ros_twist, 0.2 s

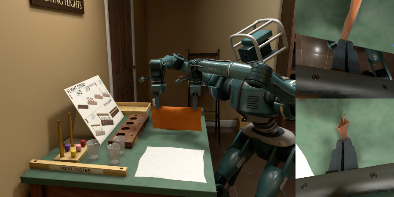R 528 -192 139, -1 0 -100, -65 -76 0, 2. L 389 -69 139, 0 -1 -100, -64 -77 1, 2. Base. Camera 1167 835 488, -48 -84 -25, -87 50 -3

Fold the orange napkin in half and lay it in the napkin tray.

right_twist: {linear: {x: 0.000, y: 0.000, z: 0.000}, angular: {x: 0.00, y: 0.00, z: 0.00}}
right_gripper: {position: 0.001}
left_twist: {linear: {x: 0.000, y: 0.000, z: 0.000}, angular: {x: 0.00, y: 0.00, z: 0.00}}
left_gripper: {position: 0.000}
cmd_vel: {linear: {x: 0.000, y: 0.000}, angular: {z: 0.00}}
